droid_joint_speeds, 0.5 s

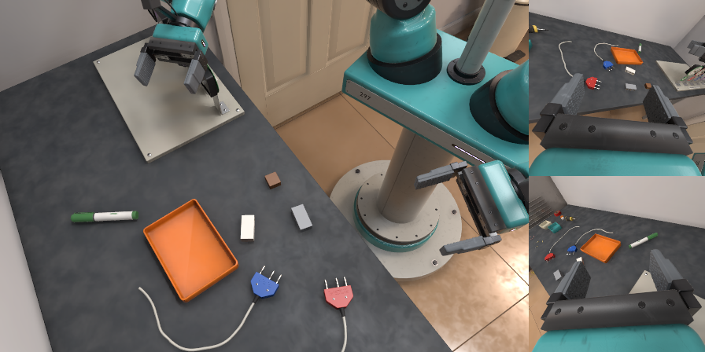R joints 30 17 117 102 45 33, 559 -375 188, 87 41 -26, 41 -91 -5, 94. L joints 12 20 139 126 52 11, 484 145 181, 77 -60 -21, -58 -80 16, 94. Camera 810 152 720, -34 -39 -86, -67 74 -7

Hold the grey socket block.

[-0.41, 0.05, -0.13, -0.27, -0.43, 0.56, 0.00, -0.40, 0.09, -0.39, -0.77, -0.61, 1.03, 0.00]
